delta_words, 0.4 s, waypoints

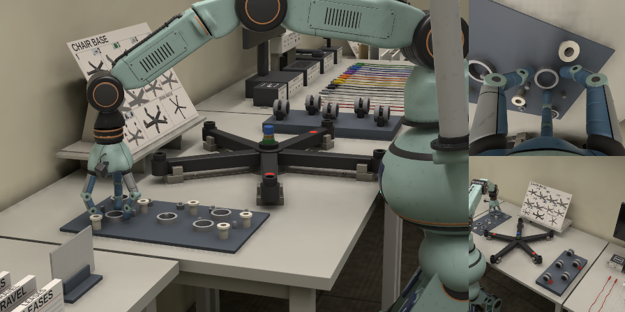R -260 554 1518, 1 100 0, -84 1 54, 48, tips 0 -32 147, 28 16 146, -28 16 146. Base. Camera 582, -1 28 96, 100 2 0

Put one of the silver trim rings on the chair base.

R down 4 tipaway 0 close 15t500509500i494497500m506496500 B500500500
